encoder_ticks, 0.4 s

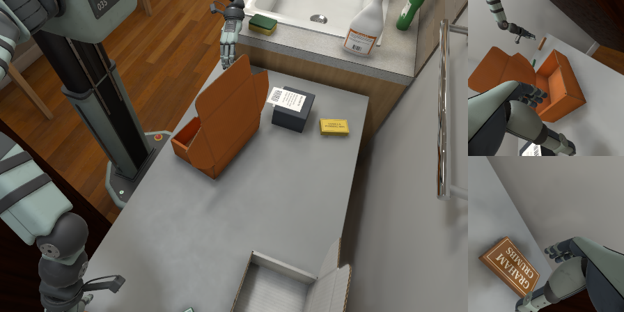R joints 108 59 18 67 51 4 5, 376 -651 94, -16 6 -98, 8 -99 -7, 81, tips 12 -8 104, 18 85 106, 3 87 105, -10 87 102. L joints 77 71 84 124 35 -6 -129, 386 157 154, 17 -12 -98, -10 99 -14, 78, tips 12 6 105, 18 -84 105, 3 -85 105, -10 -85 102. Torso joints 826. Base. Camera 684 -556 773, -20 50 -84, 93 37 0
3274,2721,2253,2811,2629,2093,2103,81,12,-8,104,18,85,106,3,87,105,-10,87,102,2919,2851,2998,3455,2441,1985,584,78,12,6,105,18,-84,105,3,-85,105,-10,-85,102,826,0,0,2048

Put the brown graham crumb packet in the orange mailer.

3248,2713,2260,2785,2629,2075,2118,81,13,-8,105,18,87,105,3,87,105,-10,87,102,2919,2851,2998,3455,2441,1985,584,78,12,6,105,17,-85,105,3,-84,105,-10,-86,102,826,0,0,2048
